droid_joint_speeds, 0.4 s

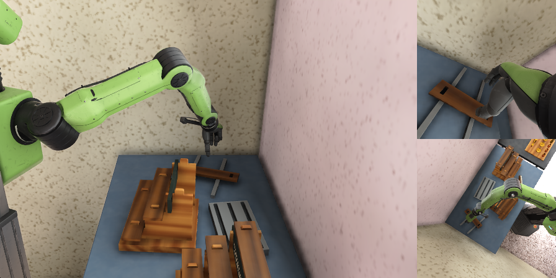R joints -50 136 88 2 129, 593 -426 135, 6 -7 -100, 100 8 5, 67, tips 15 6 124, 24 88 125, 6 88 125, -10 40 66. Torso joints 606. Base. Camera -634 -822 800, 85 28 -44, 33 -94 4

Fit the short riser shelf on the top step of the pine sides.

[0.01, -0.01, 0.01, -0.01, -0.01, 0.30, 0.000, 0.000, 0.000, 0.000, 0.000, 0.000, 0.000, 0.000, 0.000, 0.000, 0.000, 0.000, -0.100, 0.000, 0.000, 0.000]
